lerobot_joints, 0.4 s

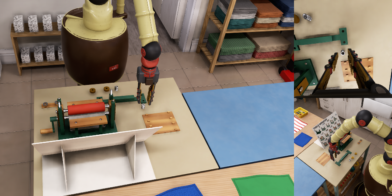R joints 8 17 39 92 0 32 22, 557 -68 58, -1 0 -100, 49 87 0, 35. Torso joints 288. Base. Camera 1307 -782 1017, -53 51 -68, 62 78 11
{"j1.pos": 7.6, "j2.pos": 16.6, "j3.pos": 39.1, "j4.pos": 91.9, "j5.pos": 0.4, "j6.pos": 32.5, "j7.pos": 21.6, "grip.pos": 26, "t1.pos": 288.1, "forward.pos": 0.0, "left.pos": 0.0, "turn_left.pos": 0.0}

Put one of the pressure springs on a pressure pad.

{"j1.pos": 7.7, "j2.pos": 17.1, "j3.pos": 39.3, "j4.pos": 91.6, "j5.pos": 0.4, "j6.pos": 32.1, "j7.pos": 21.4, "grip.pos": 26, "t1.pos": 288.1, "forward.pos": -0.1, "left.pos": 0.0, "turn_left.pos": 0.0}
